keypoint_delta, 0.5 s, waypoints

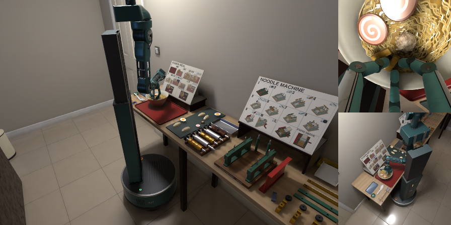R -164 742 1546, -7 99 -9, 82 0 -58, 20, tips 0 -21 152, 15 9 152, -15 9 152. Base. Camera 836, -2 50 87, 100 5 0

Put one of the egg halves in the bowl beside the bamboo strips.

R500500500496500502504500497t500500500i503502501m497502500 B500500500
